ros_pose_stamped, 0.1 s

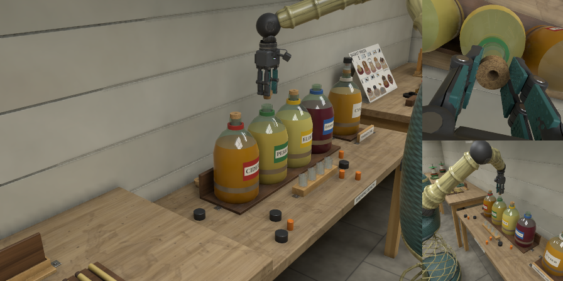R 741 -245 372, 0 0 -100, 11 99 0, 34. Base. Camera 6 1119 770, 55 -75 -36, -81 -58 -3
pose: {position: {x: 0.7415, y: -0.2446, z: 0.3716}, orientation: {x: 0.053, y: 0.999, z: 0.000, w: 0.000}}
gripper: {position: 0.0341}
base: {forward: 0.0000, left: 0.0000, turn_left: 0.000}

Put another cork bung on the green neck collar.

pose: {position: {x: 0.7416, y: -0.2451, z: 0.3633}, orientation: {x: 0.054, y: 0.999, z: 0.001, w: 0.001}}
gripper: {position: 0.0255}
